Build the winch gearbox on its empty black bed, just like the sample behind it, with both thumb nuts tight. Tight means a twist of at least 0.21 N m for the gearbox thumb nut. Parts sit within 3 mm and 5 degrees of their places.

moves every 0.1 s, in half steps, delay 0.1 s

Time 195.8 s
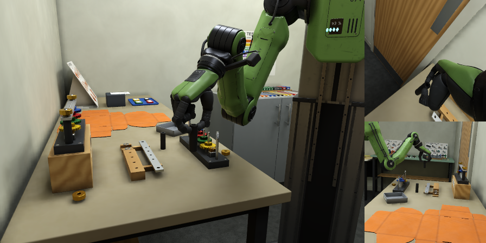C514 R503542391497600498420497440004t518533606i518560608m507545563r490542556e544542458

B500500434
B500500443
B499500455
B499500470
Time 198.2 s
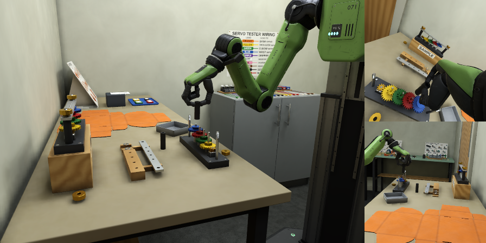C514 R512542461497600499404497473004t518533606i518560608m507545563r490542556e574542509

R507488483500492500500
R513478466500484500500
R521480450500476500500
R526492440499472498500
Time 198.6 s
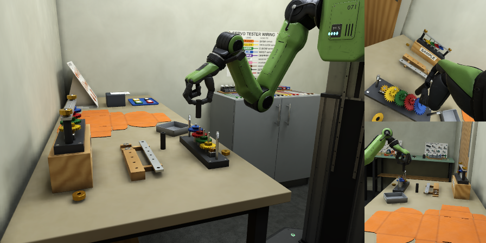C514 R513540457497600499405497467004t518533606i518560608m507545563r490542556e574542505

R529502433497470499500
R529506433497470499500
R529508433497470499500
R529510431497470499500
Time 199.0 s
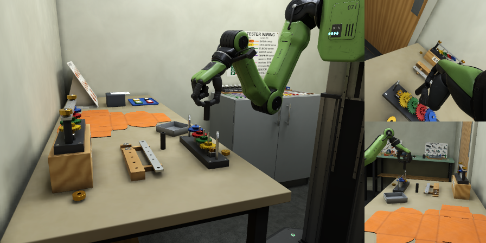C514 R519539444498600498414497448004t518533606i518560608m507545563r490542556e579542493

R527510438498472501500
R523510450500478500500
R513506470500488500500
hold
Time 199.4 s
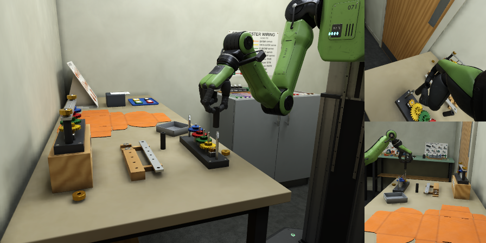C514 R524541432499600497426497433004t518533606i518560608m507545563r490542556e585541483

hold
R502500499
R502502499500500500500
R502512499
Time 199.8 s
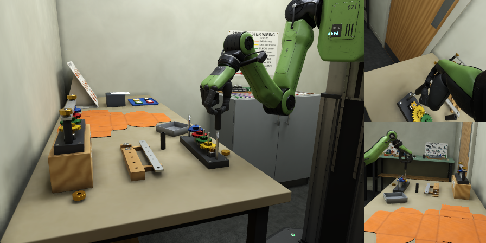C514 R524542430499600497427497431004t518533606i518560608m507545563r490542556e585541482

R502520499
R502516499
R500506500
hold
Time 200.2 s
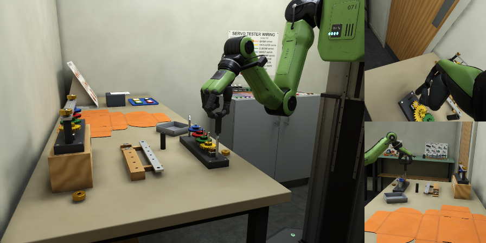C514 R525545430499600497428497431004t518533606i518560608m507545563r490542556e587542483

hold
R500518500
R500536500
R500550500
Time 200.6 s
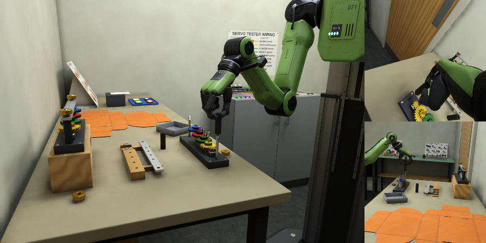C514 R524546430499600497428497431004t518533606i518560608m507545563r490542556e587542484

R500556500500502500500
R501558502
R503554501
R502544499
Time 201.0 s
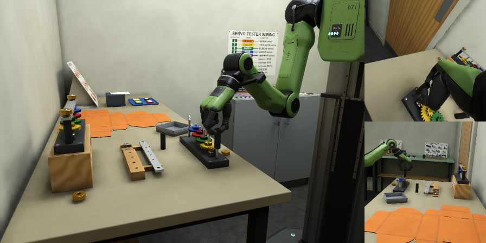C514 R524557430499600497427498432004t518533606i518560608m507545563r490542556e592545488

R500534500500502500500
R500518500
hold
hold
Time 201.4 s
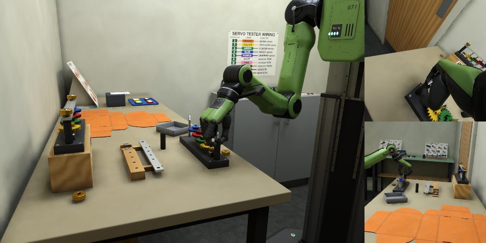C514 R524565430499600497426497432004t517533606i518560608m507545563r490542556e594546490

Rt500502499i501496498r500501500
Rt500499500i500499500r500500499
Rt500498500i500501500r500499500
Rt500497500i500503500r500499500
Rt500496500i500504500
Rt500495500i499507500m500499503r500500503
Rt500497500i499505500m500500506r500499505
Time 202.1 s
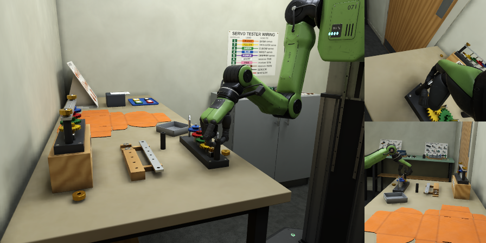C514 R524565430499600497426497432009t517529606i518563608m507545563r490542556e594546490

Rm500499507r500500507
Rm500500506r500499506
Rm500500505r500499505
hold
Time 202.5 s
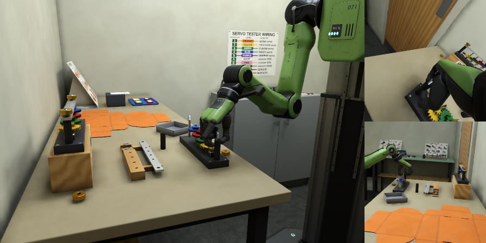C514 R524565430499600497426497432014t517526606i517568608m507544571r490541563e594546490

hold
R502476499
R501450502m500500501
R490428508500502500500
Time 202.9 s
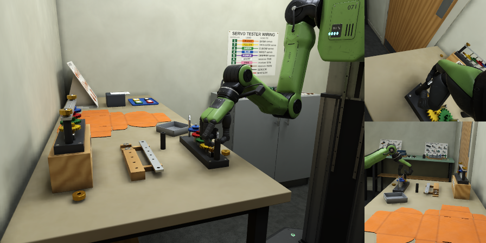C514 R525563430499600497426497432014t517526606i517568608m507544574r490540566e594546489

R479428518500508500500
R463450532500518500500
R448480546502526499500
R440500553502532499500
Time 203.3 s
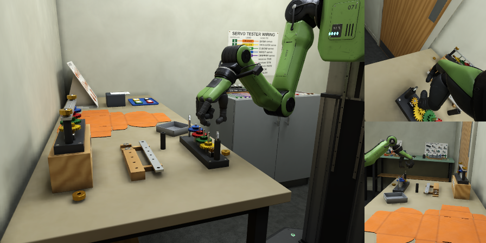C514 R520550434499600497422497437014t517526606i517568608m507544574r490540566e586543489

R437510556500532500500
R438516558501532502500
R434520559501532502500
R431524562501532502500
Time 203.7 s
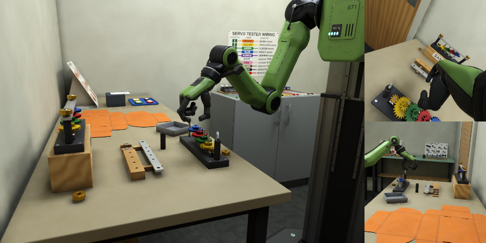C514 R508551445498600498410498457014t517526606i517568608m507544574r490540566e577542498

R429526563503530501500
R429528565503530501500
R431528562501528502500
R443524554501524502500
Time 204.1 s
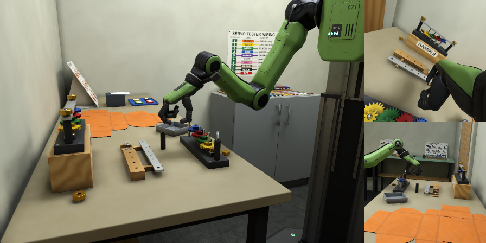C514 R493557458498600499402498478014t517526606i517568608m507544574r490540566e569539508

R458518542500518500500
R477510525500510500500
hold
R499500503
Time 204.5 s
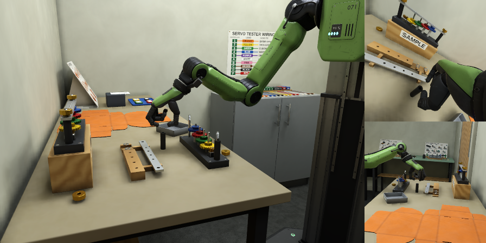C514 R484561467498600500400498492014t517526606i517568608m507544574r490540566e565537512

hold
R500504500
R500518494500496500500
R500534489500492500500
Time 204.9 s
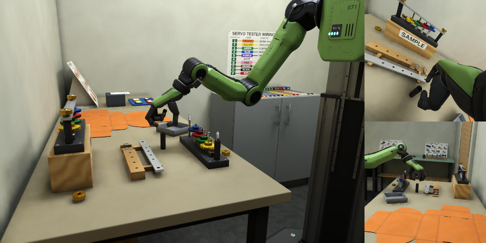C514 R483561467497600500400497491014t517526606i517568608m507544574r490540566e565537513

R501540491
R499536498500496500500
R500522500
R500508500
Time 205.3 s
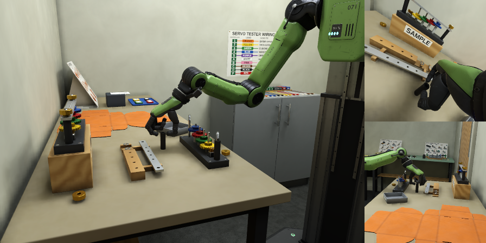C514 R483569466498600500401498487014t517526606i517568608m507544574r490540566e567538512

hold
hold
Rt500505500i501494500
hold
Ri501494500
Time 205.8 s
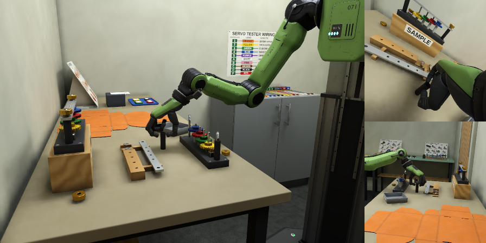C514 R483570466497600500401497487011t517528607i518565608m507544574r490540566e567538512

Rt500502500i500494500
Ri500494500
Rt500498499i500499499
Rt500501499i500498498m500500499r500500499
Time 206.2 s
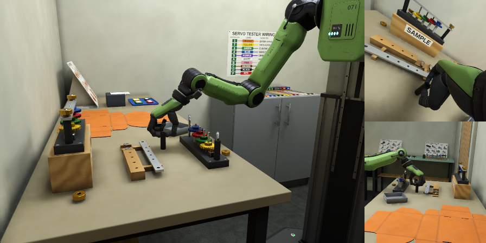C514 R483569466497600500401497487006t517530607i518559609m507544574r490540566e567538512

Rt501504498i501496497m500500497r500500497
Rt501506498i501495497
Rt500504498m500500497r500500497
Rt500506497i501493497m500500497r500500497
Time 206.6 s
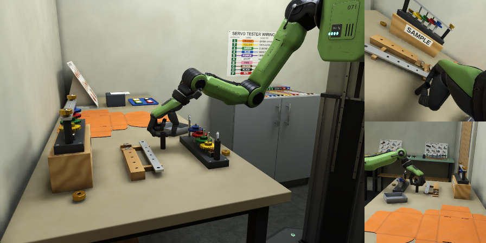C514 R483569466497600500401497487005t518532606i518559608m507544572r490540563e567538512

Rt500505498m500500497
Rm500500497r500500497
hold
Rt500505497m500500497r500501497
R503488501
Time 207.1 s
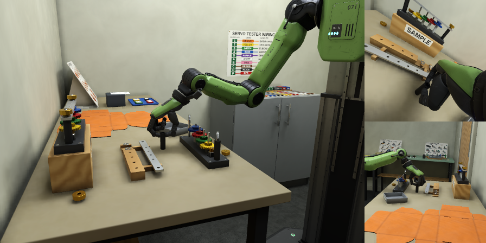C514 R483569466497600500401497487004t518532607i518559608m507544568r490540559e567538512

R508464506501504502500m500500497
R518442515500508500500m500500497r500501499
R533428527500514500500
R547424537500518500500
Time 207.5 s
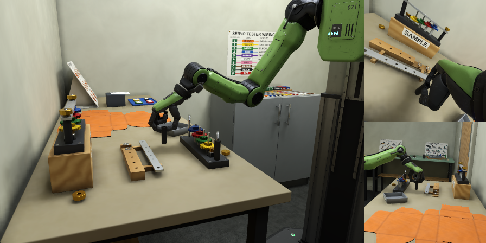C514 R485563467497600500401497490004t518532606i518559608m507544564r490541557e567538514

R556426544500520500500m500501499r500501499
R560432549501522497500
R563438552501524497500
R559456547501522497500
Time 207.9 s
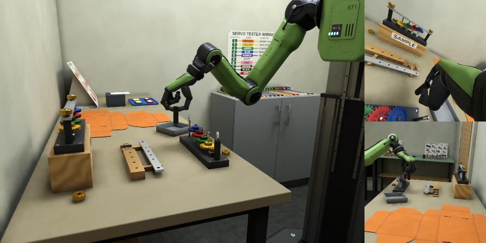C514 R496547476497600500400497504005t518532606i518559608m507545562r490542556e567537521

R549480538501518497500
R533496527501512497500
hold
hold
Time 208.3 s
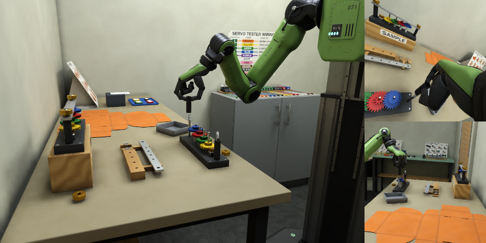C514 R506542484497600500401497517005t518532606i518559608m507545562r490543556e568537528

hold
R500500500
R502502499
R503512501501498502500
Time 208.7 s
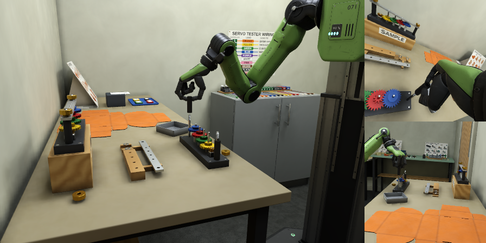C514 R506542484498600501402498517005t518532606i518559608m507545562r490543556e568537529

R501522502499498503500
R501516502
R501506502
hold
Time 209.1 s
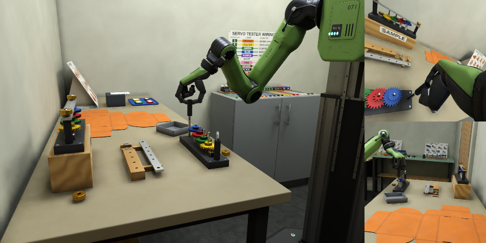C514 R507545485497600500401497516005t518532606i518559608m507545562r490543556e570537531

hold
R500516500500496500500
R500536500500494500500
R502550499500492500500
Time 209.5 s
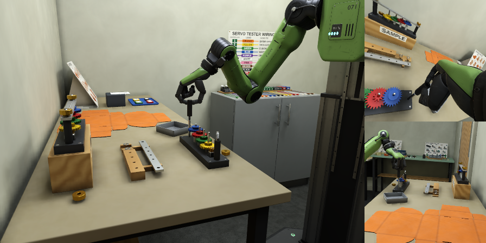C514 R506546485497600500401497516005t518532606i518559608m507545562r490543556e571537531

R500556500500490500500
R500558500500490500500
R500556500500490500500
R502544499500492500500
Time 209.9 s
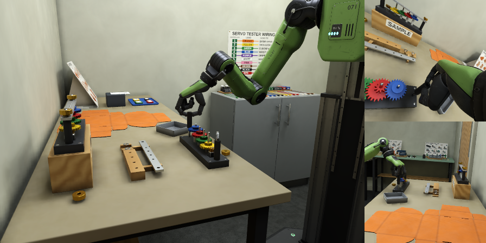C514 R506557485497600500400497509005t518532606i518559608m507545562r490543556e577539535

R502532499500494500500
R502518499
hold
Rt499504497i502492496r500501500
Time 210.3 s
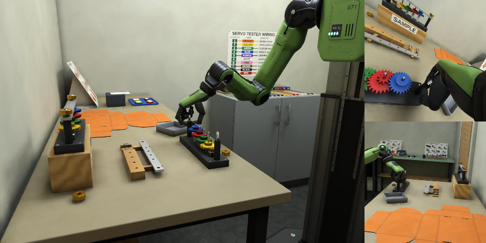C514 R506565485497600500400497504005t518532606i518560608m507545562r490543556e580540536

R500500500
Rt499503498i501494497
Rt500501499i500498499r500499500
Rt500499500i499501500
